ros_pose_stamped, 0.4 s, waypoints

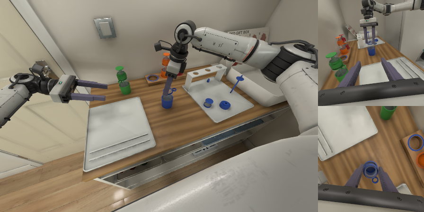R 535 -214 984, 11 16 -98, 81 -58 0, 52. L 581 86 1017, -14 -94 -32, -99 15 0, 72. Base. Head -20 49. Camera 144 -27 1342, 62 -23 -75, -34 -94 0
right_pose: {position: {x: 0.5350, y: -0.2138, z: 0.9837}, orientation: {x: -0.886, y: -0.454, z: -0.085, w: 0.045}}
right_gripper: {position: 0.0521}
left_pose: {position: {x: 0.5811, y: 0.0855, z: 1.0165}, orientation: {x: 0.530, y: -0.614, z: 0.380, w: 0.444}}
left_gripper: {position: 0.0724}
base: {forward: 0.0000, left: 0.0000, turn_left: 0.000}
head: {pan: -0.351, tilt: 0.849}

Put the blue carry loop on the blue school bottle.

right_pose: {position: {x: 0.5349, y: -0.2139, z: 0.9828}, orientation: {x: -0.886, y: -0.454, z: -0.085, w: 0.045}}
right_gripper: {position: 0.0661}
left_pose: {position: {x: 0.5810, y: 0.0854, z: 1.0169}, orientation: {x: 0.530, y: -0.614, z: 0.381, w: 0.444}}
